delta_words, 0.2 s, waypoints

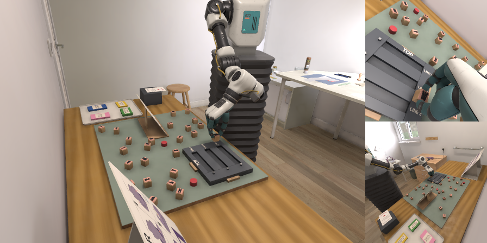R 136 442 801, 0 100 0, -92 0 -39, 9, tips 15 30 124, 15 62 125, 7 45 63, -10 43 56, -22 42 51. Base. Camera 534, 1 44 90, 100 -2 0

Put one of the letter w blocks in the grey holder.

R left 1 down 1 near 1 tipaway 0 close 9t501513496i502487496m500500500r500500500l501499500 B496501517
